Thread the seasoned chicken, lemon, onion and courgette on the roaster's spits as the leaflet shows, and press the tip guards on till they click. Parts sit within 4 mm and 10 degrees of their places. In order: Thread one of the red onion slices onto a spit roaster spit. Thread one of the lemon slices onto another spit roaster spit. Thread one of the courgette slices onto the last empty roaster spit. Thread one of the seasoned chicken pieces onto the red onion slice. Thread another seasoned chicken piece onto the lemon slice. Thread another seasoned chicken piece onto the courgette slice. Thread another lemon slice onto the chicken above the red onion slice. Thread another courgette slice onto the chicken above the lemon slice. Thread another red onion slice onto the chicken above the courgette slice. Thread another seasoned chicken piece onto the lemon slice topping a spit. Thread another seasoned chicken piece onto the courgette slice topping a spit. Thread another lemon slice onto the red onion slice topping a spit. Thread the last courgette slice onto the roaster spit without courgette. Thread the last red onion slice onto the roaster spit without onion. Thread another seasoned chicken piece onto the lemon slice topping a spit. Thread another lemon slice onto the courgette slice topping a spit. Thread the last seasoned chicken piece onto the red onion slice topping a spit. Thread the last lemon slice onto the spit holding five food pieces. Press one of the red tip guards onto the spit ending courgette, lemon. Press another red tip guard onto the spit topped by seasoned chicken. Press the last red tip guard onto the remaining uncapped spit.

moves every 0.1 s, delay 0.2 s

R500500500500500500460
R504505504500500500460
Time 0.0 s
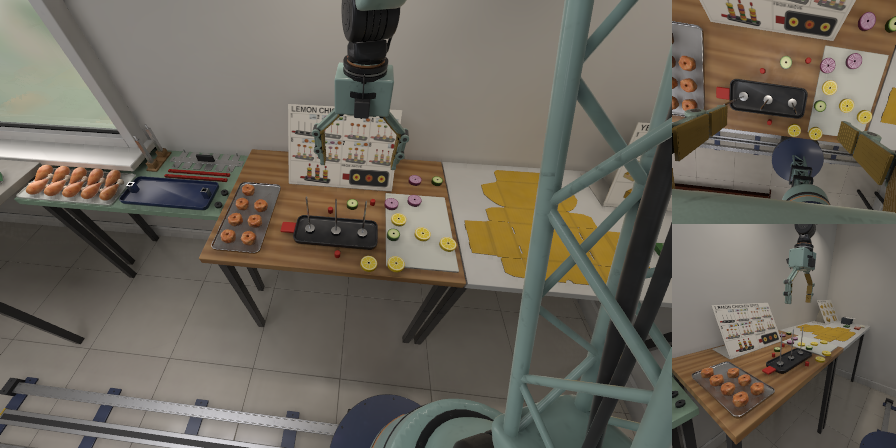C552 R516620393500600500600500491176e538455309

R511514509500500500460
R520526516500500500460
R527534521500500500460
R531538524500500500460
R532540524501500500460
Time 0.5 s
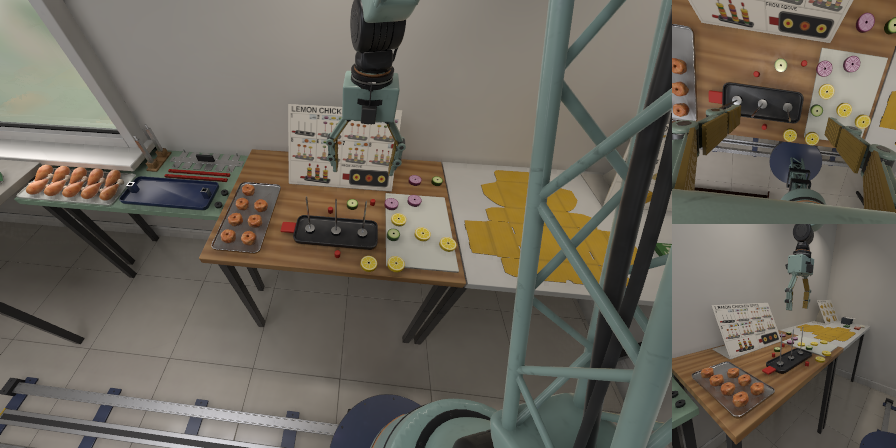C551 R522627398500600499600500491136e539459315

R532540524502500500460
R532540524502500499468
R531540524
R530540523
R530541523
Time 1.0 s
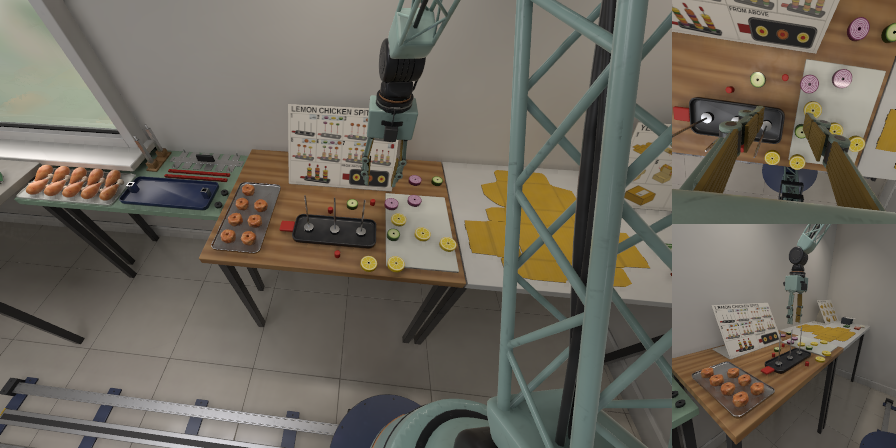C552 R538648411499600498600501491068e546472334

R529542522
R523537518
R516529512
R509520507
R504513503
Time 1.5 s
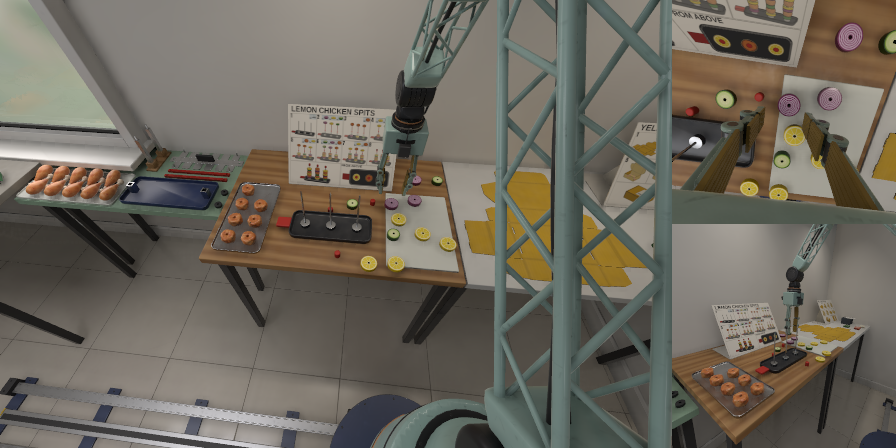C552 R552668422499600498600501491068e554488352

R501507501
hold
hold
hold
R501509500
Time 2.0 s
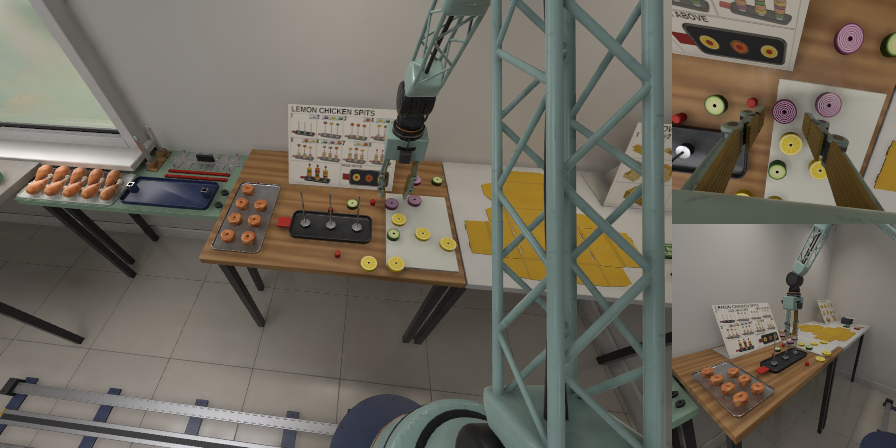C552 R553674423500600500600500491068e555492356

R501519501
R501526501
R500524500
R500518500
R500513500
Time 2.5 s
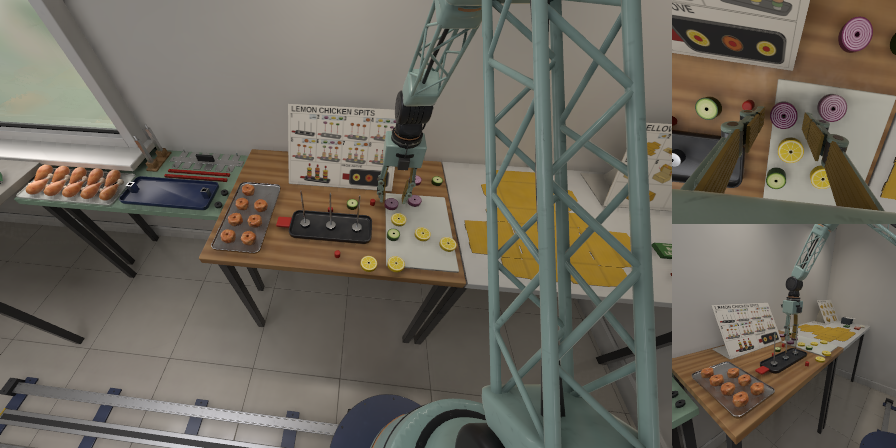C552 R554681423500600500600500491068e555496359

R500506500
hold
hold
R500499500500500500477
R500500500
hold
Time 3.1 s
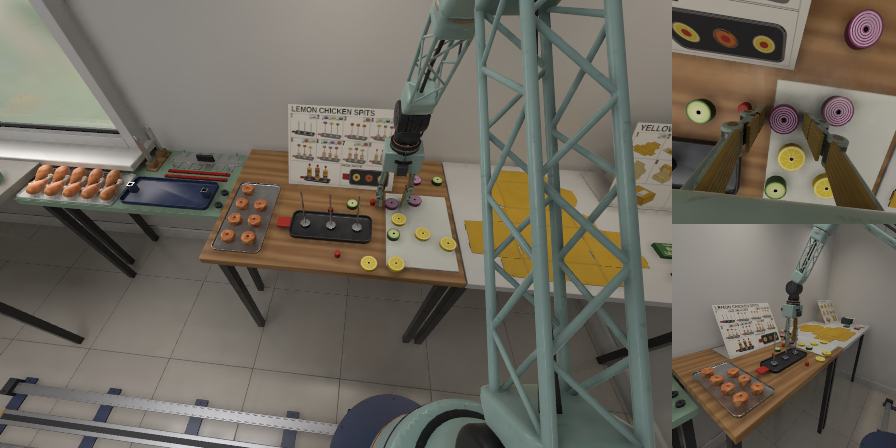C552 R554686423500600500600500491068e555500362

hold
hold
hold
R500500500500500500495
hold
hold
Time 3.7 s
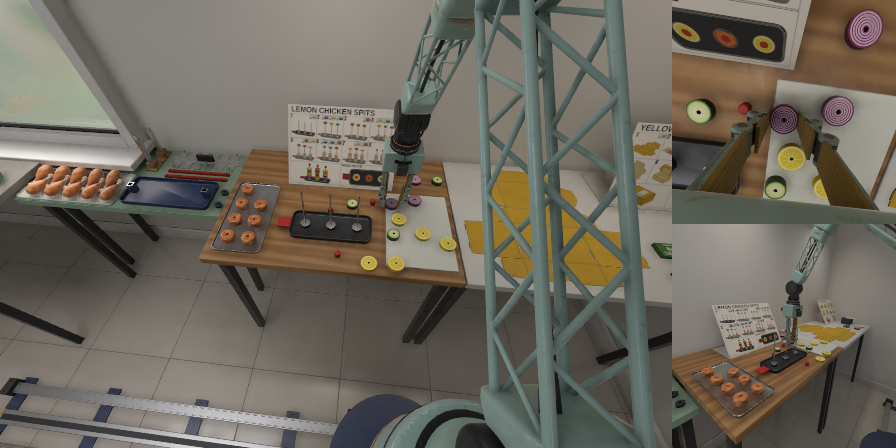C552 R554686423500600500600500491049e555500362

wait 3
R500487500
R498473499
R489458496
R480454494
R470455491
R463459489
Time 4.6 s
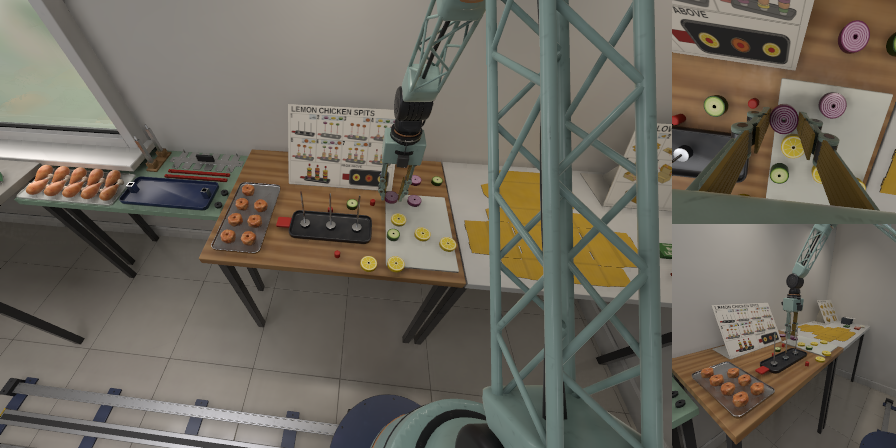C552 R551674422500600501600500491049e554493357

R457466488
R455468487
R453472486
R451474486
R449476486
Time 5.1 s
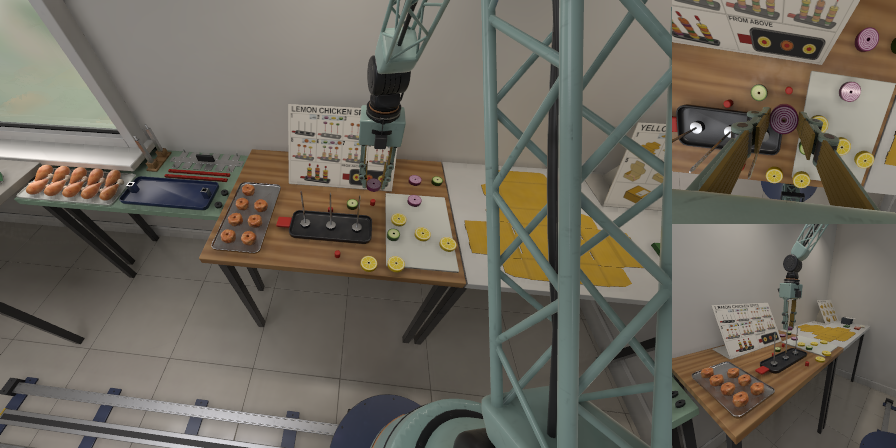C552 R531654416501600501600499491049e542479342

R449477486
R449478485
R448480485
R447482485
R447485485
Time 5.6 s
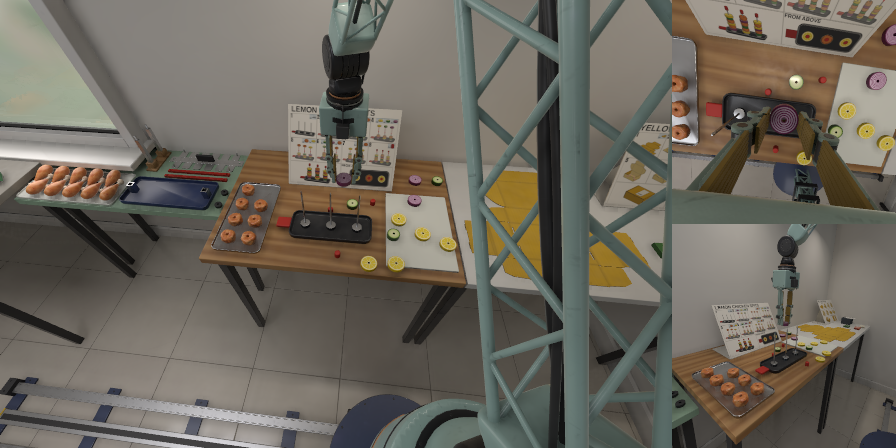C552 R502640407501600501600499491049e526471329

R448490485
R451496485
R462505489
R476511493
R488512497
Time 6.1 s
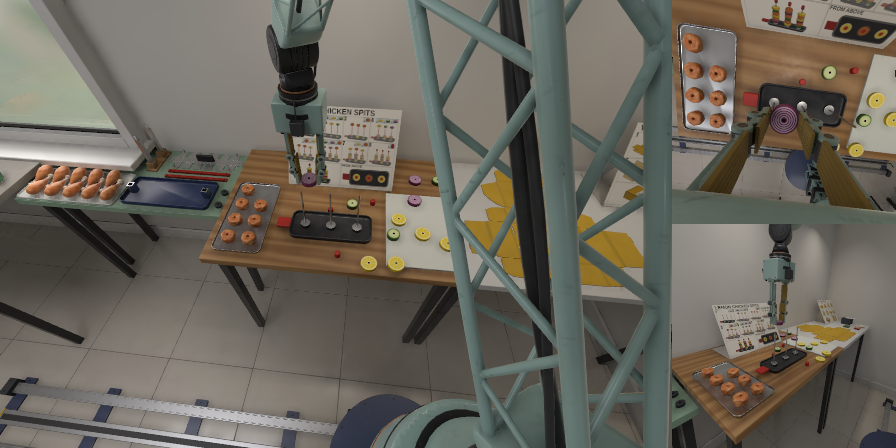C552 R479636400502600501600498491049e515469323

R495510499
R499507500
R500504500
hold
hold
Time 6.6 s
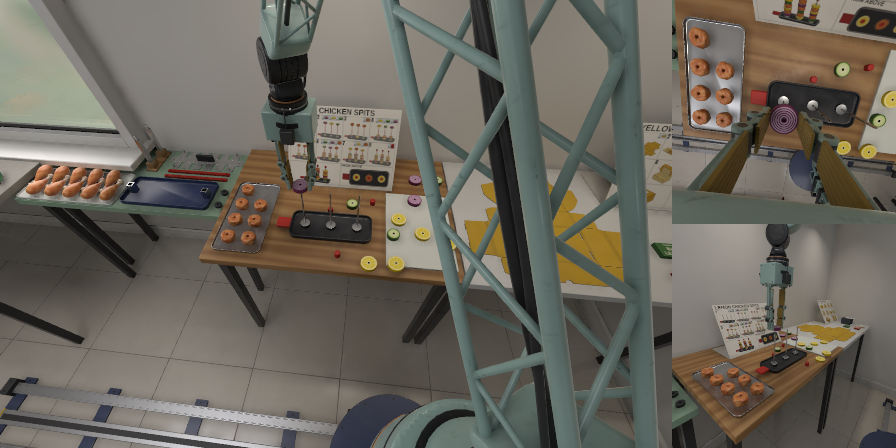C552 R474641399500600500600500491049e511472325

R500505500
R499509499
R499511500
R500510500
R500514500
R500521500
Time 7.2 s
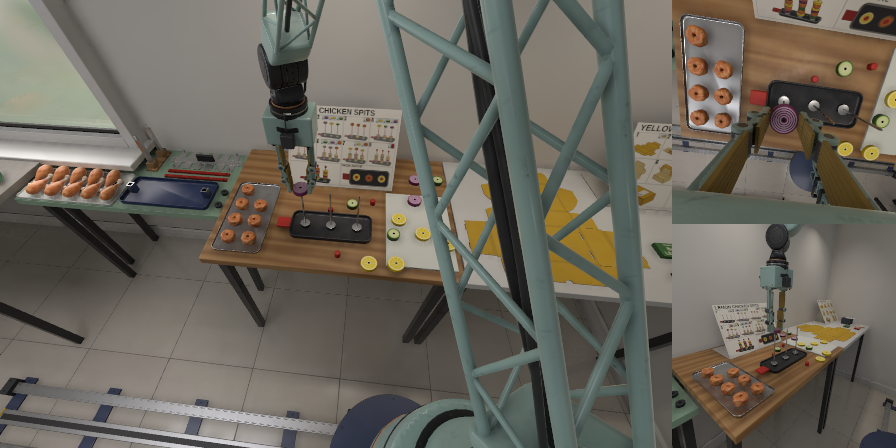C552 R474644399500600500600500491049e510474326

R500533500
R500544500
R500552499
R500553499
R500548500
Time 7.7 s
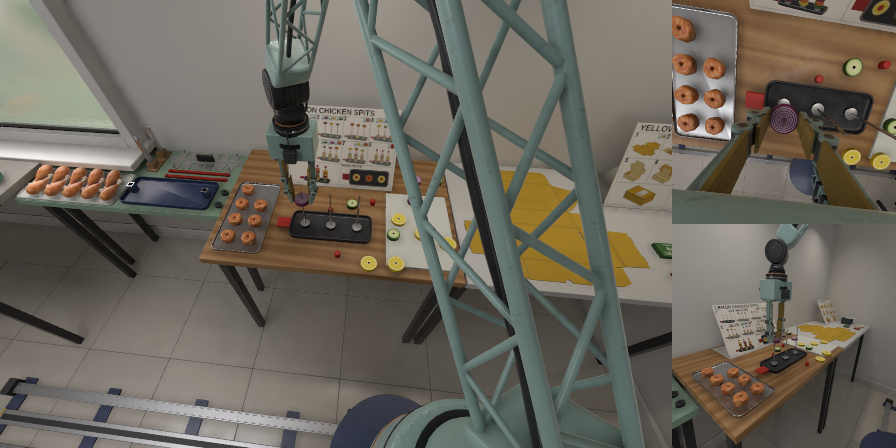C552 R474661399501600499600499491049e505484337

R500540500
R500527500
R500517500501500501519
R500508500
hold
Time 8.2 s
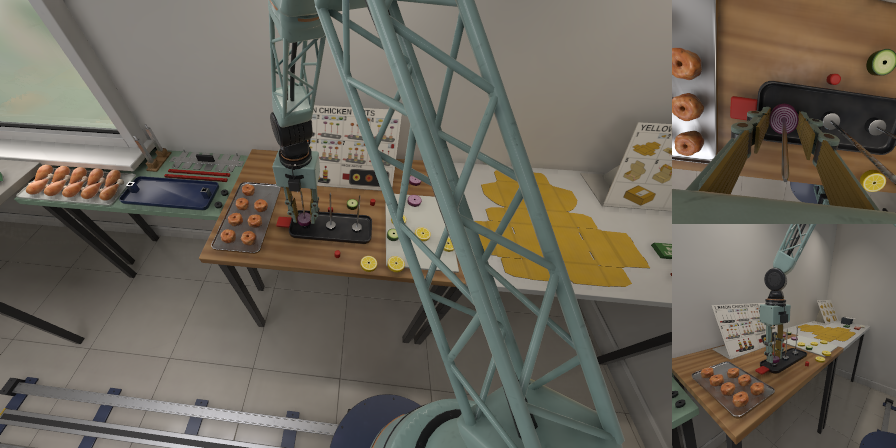C552 R474682399500600499600500491049e500496346

hold
hold
hold
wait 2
R500487500
R500472500
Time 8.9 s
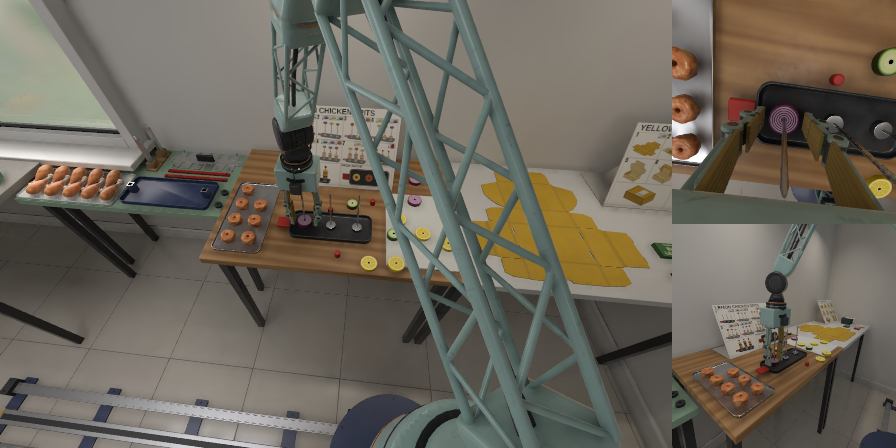C552 R474683399500600500600500491068e500496346

R500456500500501500500
R500449500500503500500
R500444500499505499500
R501442499499506499503
R504445498499508499503
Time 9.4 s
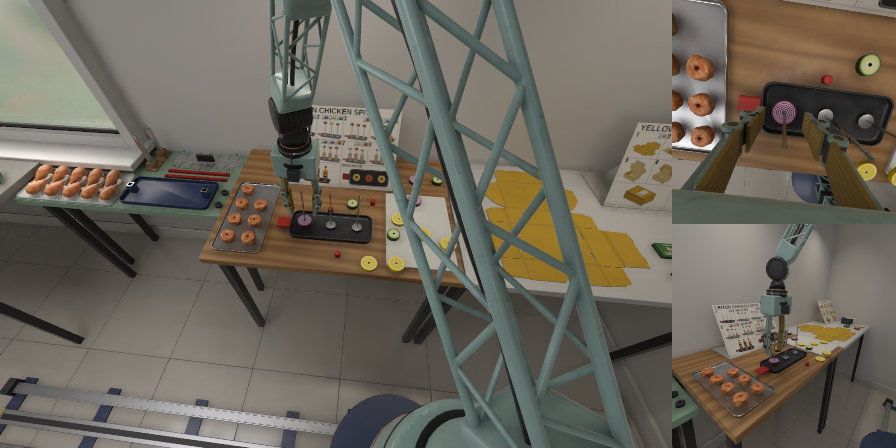C552 R474667399499600501599501489068e505486338

R510448493499509500503
R522462484499509500503
R535479475499509500503
R542500469499510500500
R543514468498510499500
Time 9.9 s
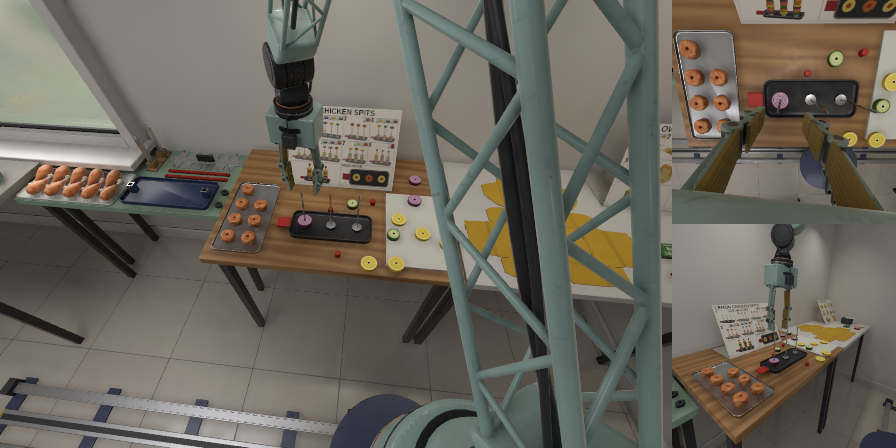C552 R480640394500600501597501474071e516467320

R541524470498510499500
R540528470498510499500
R540530470499510499500
R539531472499510498500
R538532472499510498500
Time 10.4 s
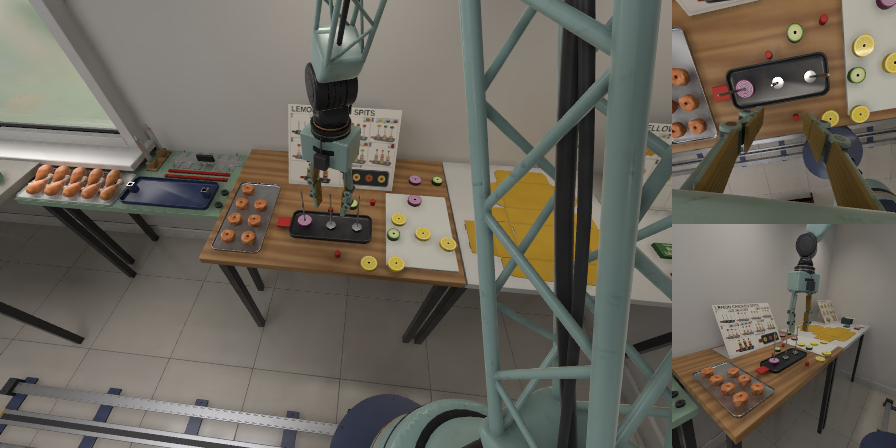C551 R500647380499600501591502458071e524464319

R537533472499509499500
R536534473499507499500
R533533475499507499500
R525529481499505498500
R517523487500503498500
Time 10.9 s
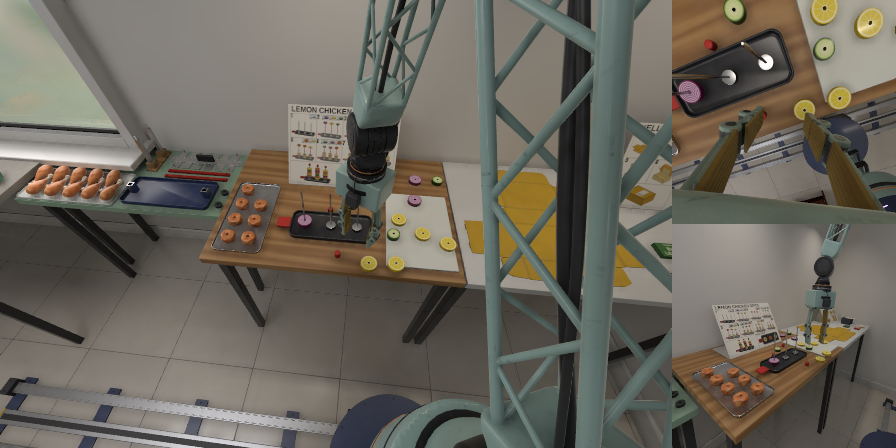C552 R520664366499600500583501444071e531468328

R509516492
R504510497
R501505499
hold
hold
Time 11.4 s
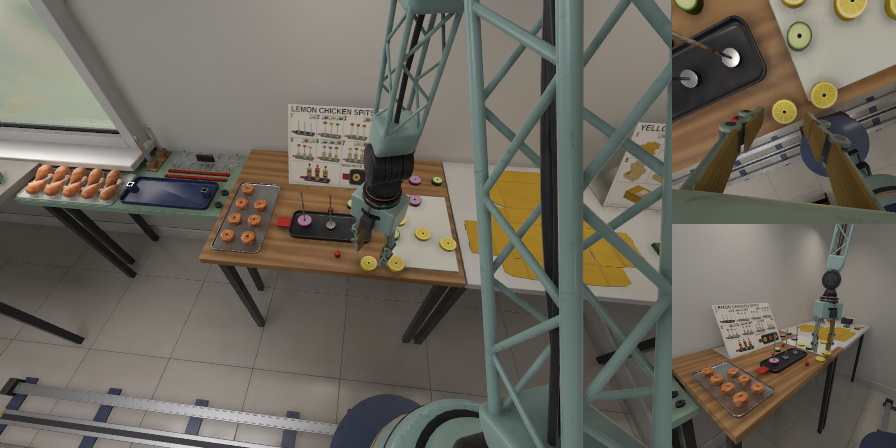C552 R528675359500600501580501439071e534475337

hold
R500510501
R500520501
R499526501
R500524499
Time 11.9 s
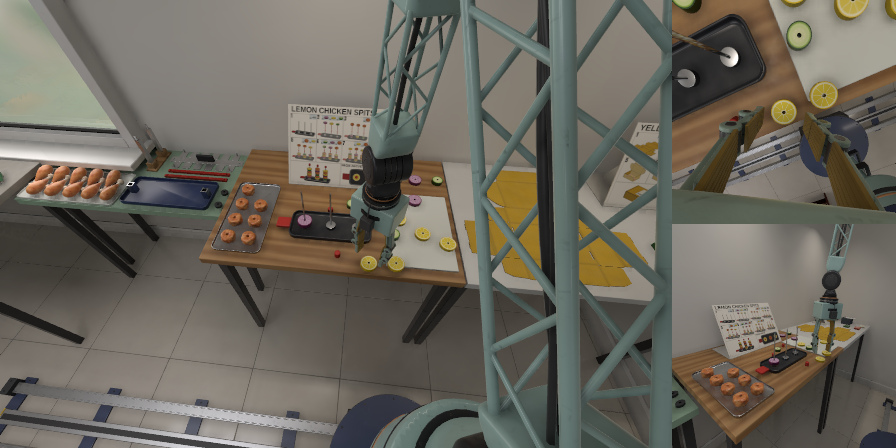C551 R528677360500600500580500440071e533477339

R500519499
R500513500
R500505500
hold
hold
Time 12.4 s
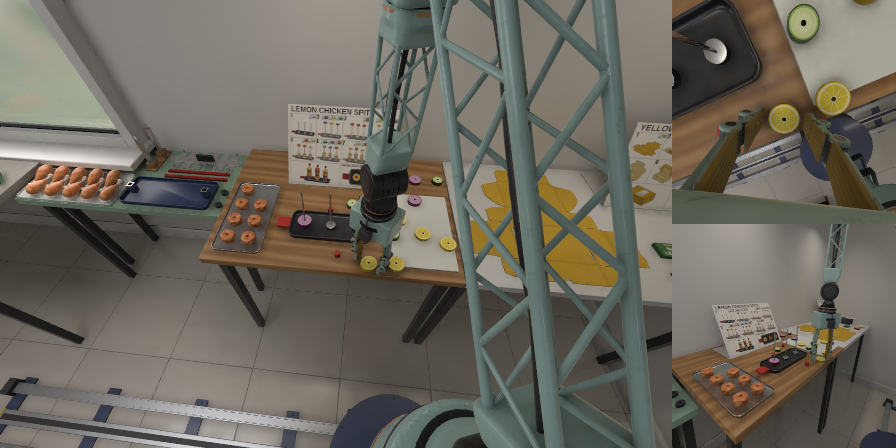C552 R528688359500600500580500440071e531486348

R500500500500501500476
hold
R500500500500500500500
hold
hold
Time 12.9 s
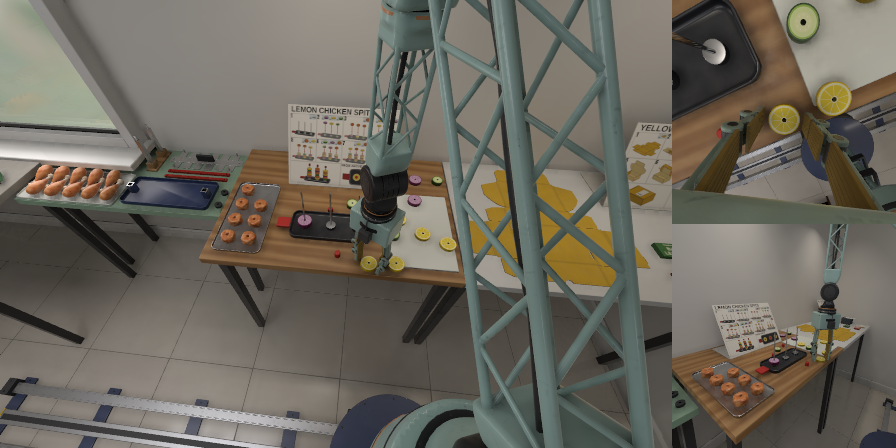C552 R528689359500600500579500439062e531487348

hold
hold
R500500500500500500496
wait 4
R500488500
R499475500
R497460502
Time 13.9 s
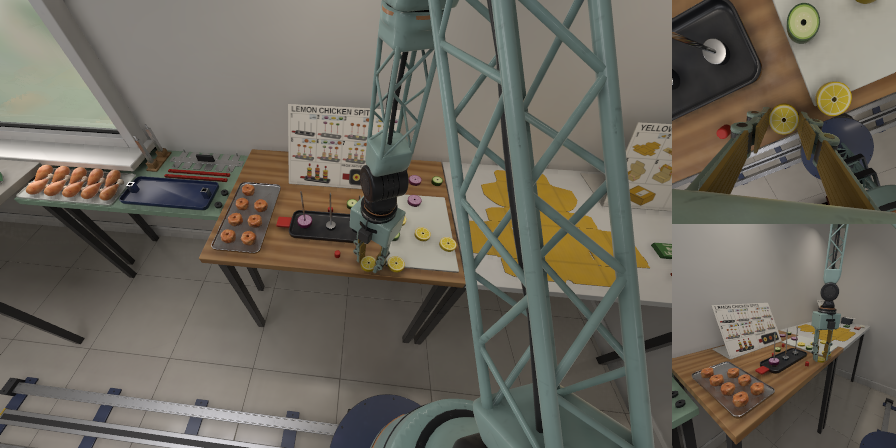C552 R528688359500600500579500439050e531486348

R495453507
R491450512
R486452517
R481456523
R477460528
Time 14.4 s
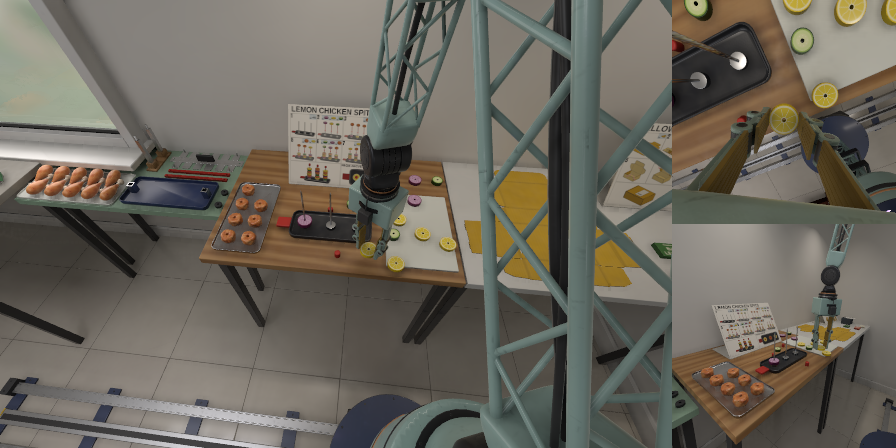C551 R525666363500600501579501439050e534467327

R474466532
R472470535
R470473537
R469476538
R469481538
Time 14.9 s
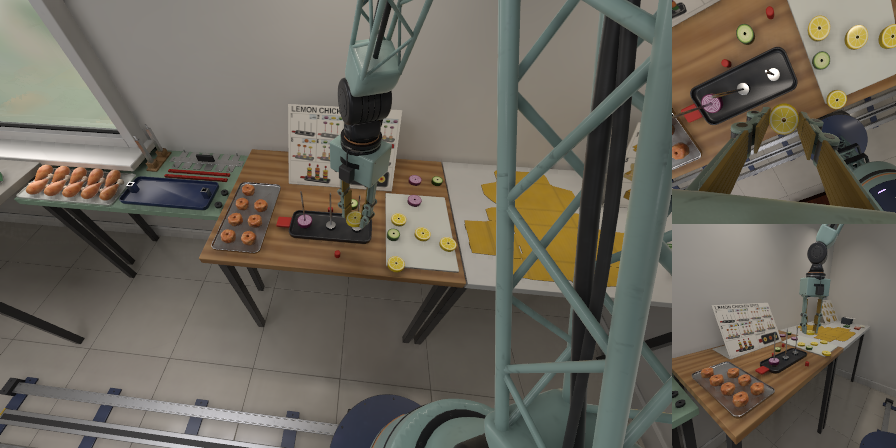C552 R513647378501600499579499439050e530462318

R471486535
R477493528
R484500520
R491505512
R496506505
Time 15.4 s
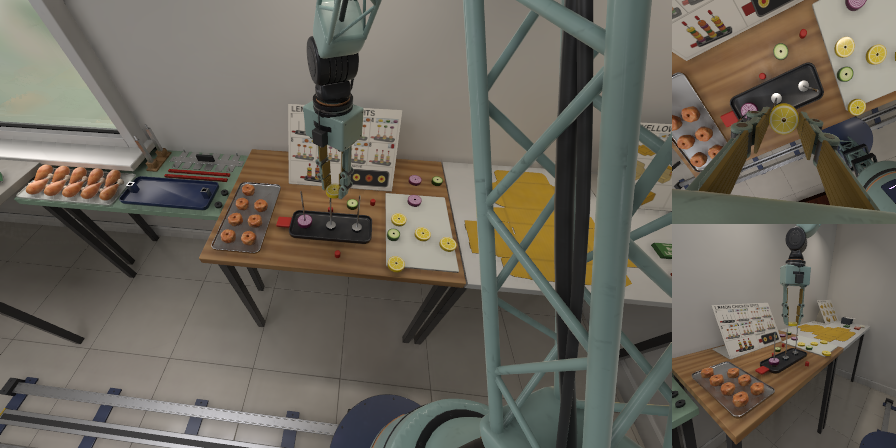C552 R499639394501600499579498439050e524466322

R499504502
R500503501
hold
hold
hold
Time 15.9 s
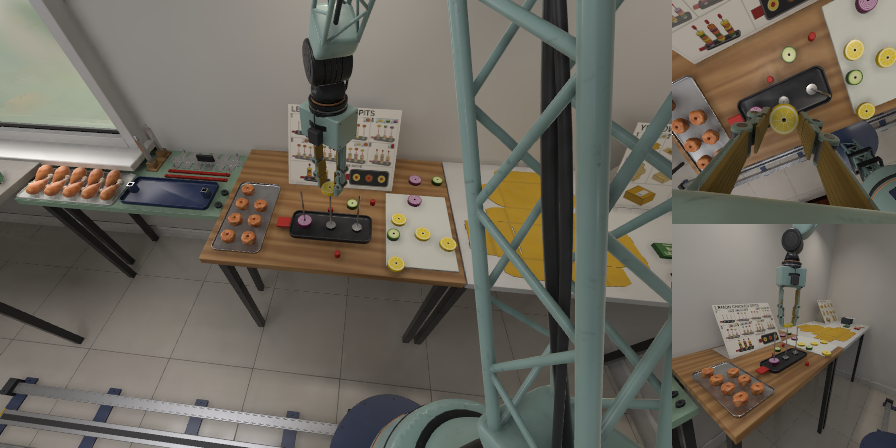C552 R497641397500600500579500439050e524467324

R499505500
R499509499
R500511500
R500511500
R500514500
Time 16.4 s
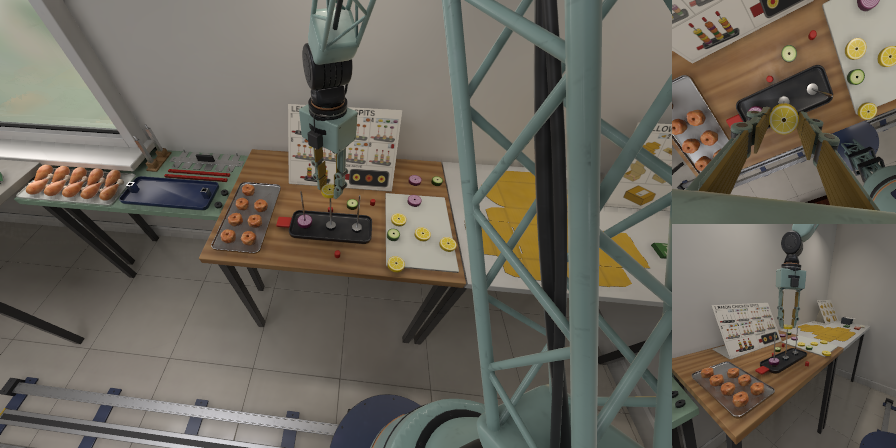C552 R497644396500600500579500439050e523468325

R500520500
R500532500
R500544500
R500552500
R500553500
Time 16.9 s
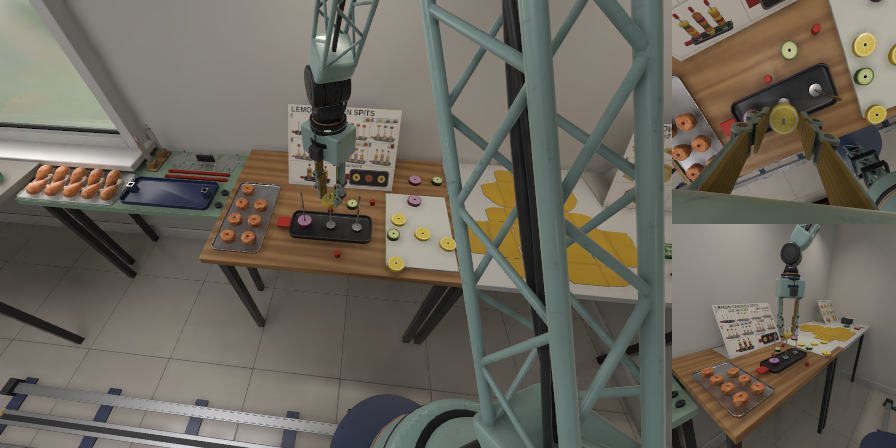C551 R497655397500600499579499439050e521474331

R500549500
R500540500
R500527499
R500517499501500500520
R500508500
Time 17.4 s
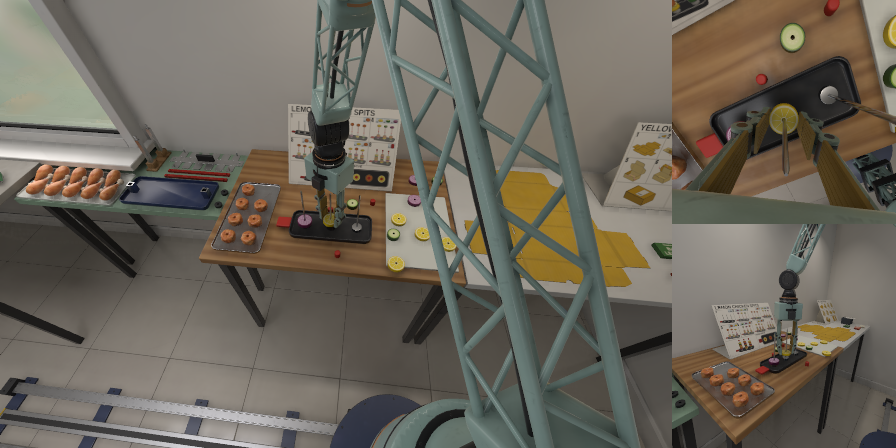C552 R497680397500600499579499439050e515489346

hold
hold
hold
hold
hold
hold
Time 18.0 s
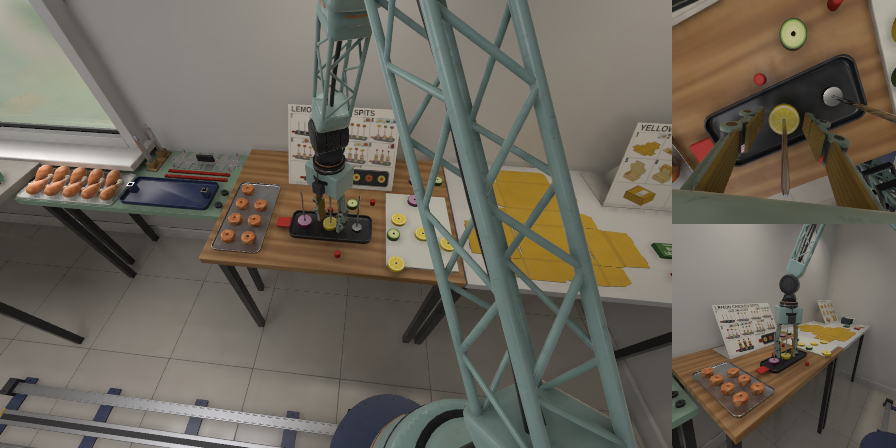C552 R497683397500600500579500439070e514492348

R500486500
R500471500
R500454499
R500448500
R500443500
R502444502499500500490
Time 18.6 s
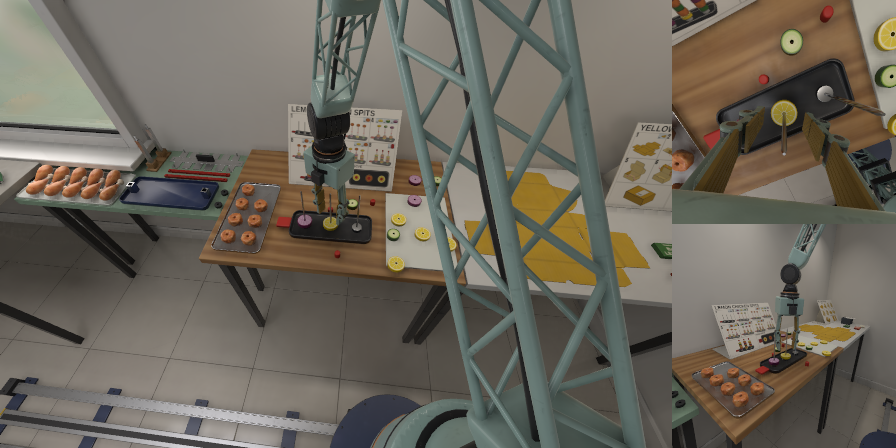C552 R497667396500600501579500439070e518481339

R510454514
R520468527
R528488540
R533506544
R532523543
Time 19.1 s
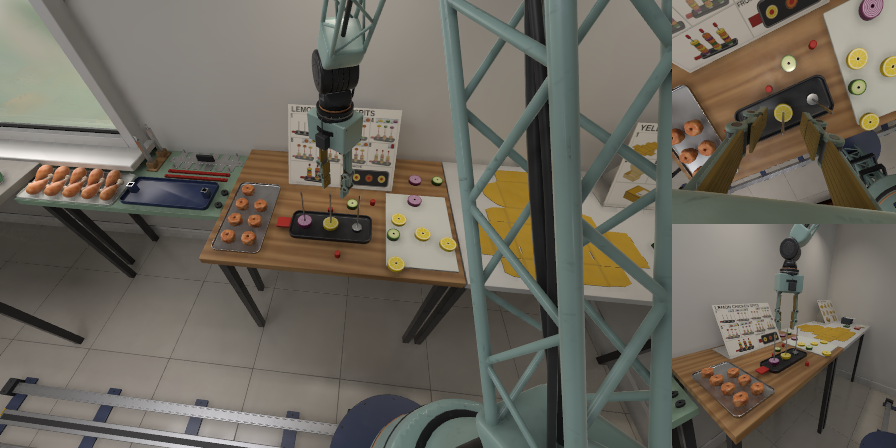C552 R502646404500600501580501439060e525472330

R527535537
R519545526
R514551518
R508545510
R503534504
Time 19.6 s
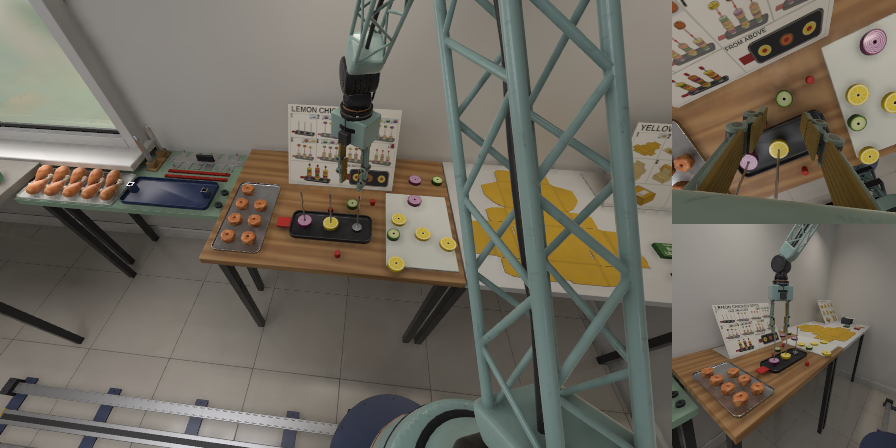C552 R516664423499600498579499439060e532489351

R501521501
R501513500
R500506500
hold
hold
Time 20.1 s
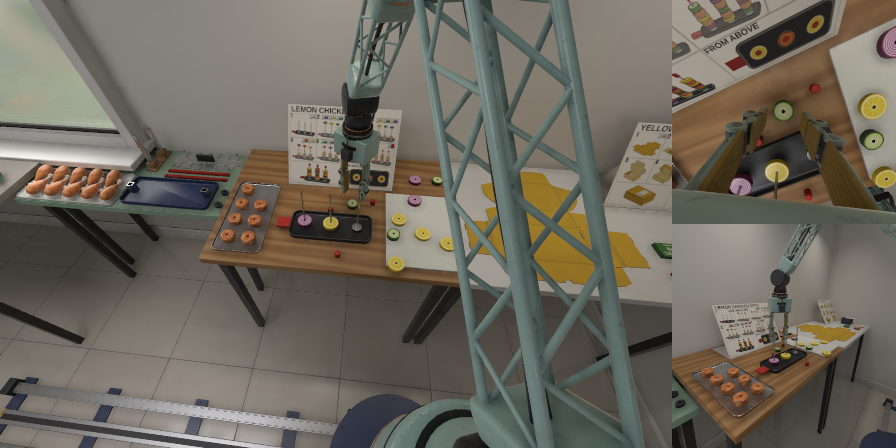C552 R517675424500600499579500439060e531495356

hold
R501510501
R501521501
R500528501
R500525500
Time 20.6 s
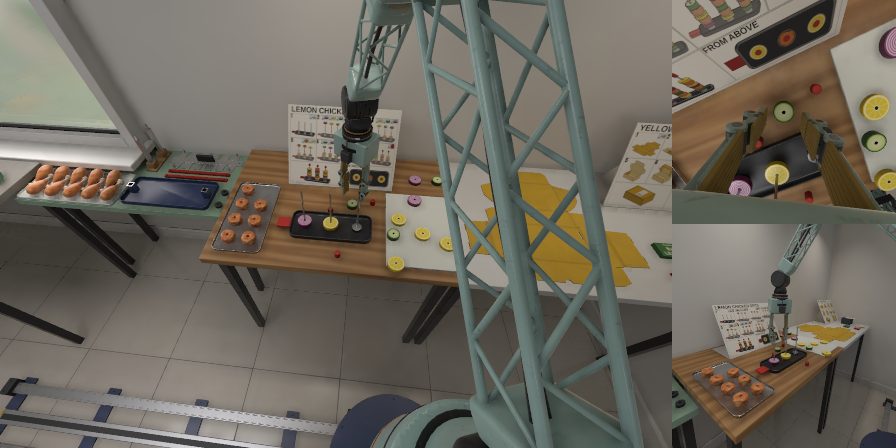C551 R517678424500600500579500439060e531496357

R500519500
R500514500
R500506500
hold
hold
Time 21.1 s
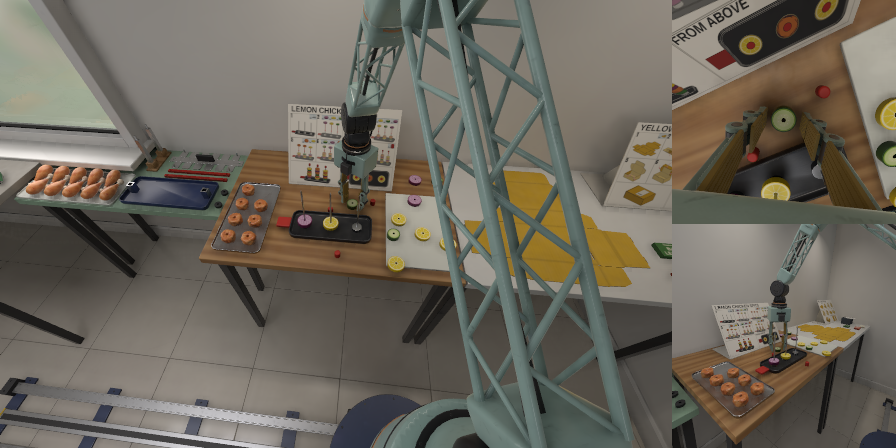C552 R517688424500600500579500439060e530504363

R500500500500500500478
hold
hold
hold
hold
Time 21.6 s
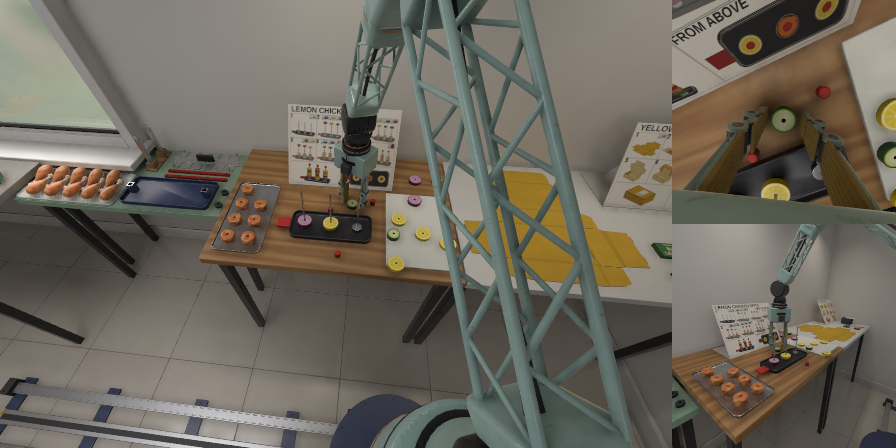C552 R517688424500600500579500439052e530504362

hold
hold
R500500500500500500497
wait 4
R500488500
R500474500
R500458499
